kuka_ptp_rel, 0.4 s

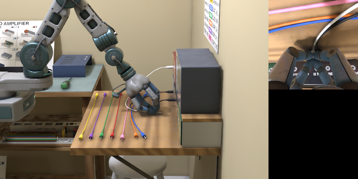R joints 1 -4 24 129 6 -9 -35, 684 -19 22, 60 -8 -80, 66 62 43, 4, tips 0 -14 155, 13 0 155, 0 9 152, -9 0 153. Torso joints 551. Base. Camera 670 -1697 604, -4 96 -29, 100 3 -2

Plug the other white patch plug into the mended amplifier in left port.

PTP_REL {A1 0.04, A2 -0.03, A3 -1.16, A4 0.31, A5 -0.02, A6 0.80, A7 -0.11}
GRIP(0.0)
SET_thumb({thumb_x 0.0, thumb_y 3.0, thumb_z -2.0})
SET_index({index_x -3.7, index_y 0.0, index_z -3.8})
SET_middle({middle_x 0.0, middle_y -2.9, middle_z -3.1})
SET_ring({ring_x 2.8, ring_y 0.0, ring_z -3.0})
